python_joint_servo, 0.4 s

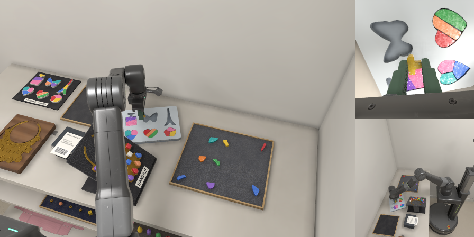R joints -23 63 50 0 67 99, 705 205 64, -1 -1 -100, -97 -25 1, 19. Torso joints 509. Base. Camera -178 -249 1084, 65 21 -73, 29 -96 -2
arm.servo_j([-0.406, 1.105, 0.870, -0.006, 1.174, 1.724])
arm.gripper.move(0.019)
torso.move(0.509)
base.move(0.000, 0.000, 0.000)

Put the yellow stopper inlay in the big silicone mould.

arm.servo_j([-0.472, 1.263, 0.590, 0.004, 1.291, 1.659])
arm.gripper.move(0.015)
